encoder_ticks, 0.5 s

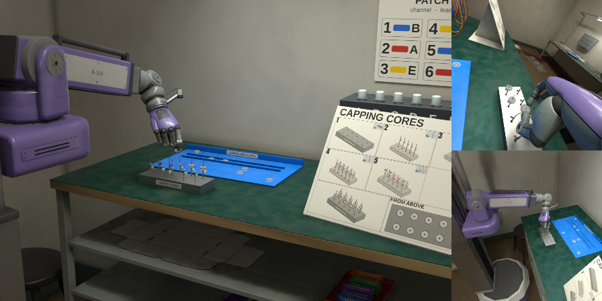R joints -10 77 28 -35 -99 140, 514 -42 901, 14 -16 -98, -57 -82 5, 0, tips 18 33 104, 19 61 105, 7 32 70, -8 29 64, -17 31 57. Torso joints 703. Base. Camera -720 -1119 1341, 78 57 -26, 59 -81 0
1932,2923,28,1649,921,3639,0,18,33,104,19,61,105,7,32,70,-8,29,64,-17,31,57,703,0,0,2048

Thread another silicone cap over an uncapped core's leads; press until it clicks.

1931,2908,28,1646,943,3658,0,18,36,102,20,56,102,7,32,71,-8,29,63,-17,31,57,703,0,0,2048
